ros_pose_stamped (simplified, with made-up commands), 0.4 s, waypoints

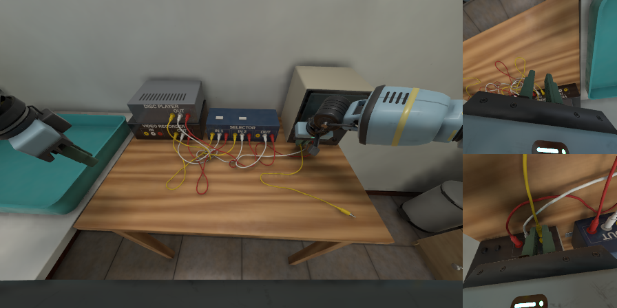R 643 -277 47, 40 -2 -92, 8 100 1, 10. L 431 336 204, 20 -15 -97, 57 82 0, 21. Base. Head 0 49. Camera 202 0 481, 66 0 -75, 0 -100 0
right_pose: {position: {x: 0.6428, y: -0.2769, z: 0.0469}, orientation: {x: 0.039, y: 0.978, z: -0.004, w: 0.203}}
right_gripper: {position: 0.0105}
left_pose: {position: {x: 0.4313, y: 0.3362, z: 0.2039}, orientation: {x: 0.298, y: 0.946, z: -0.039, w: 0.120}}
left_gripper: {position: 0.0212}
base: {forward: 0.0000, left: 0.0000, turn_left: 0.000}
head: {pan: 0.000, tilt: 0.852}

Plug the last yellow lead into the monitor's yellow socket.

right_pose: {position: {x: 0.6521, y: -0.2771, z: 0.0471}, orientation: {x: 0.039, y: 0.978, z: -0.004, w: 0.204}}
right_gripper: {position: 0.0000}
left_pose: {position: {x: 0.4315, y: 0.3362, z: 0.2037}, orientation: {x: 0.298, y: 0.946, z: -0.039, w: 0.120}}
base: {forward: 0.0001, left: 0.0000, turn_left: 0.000}
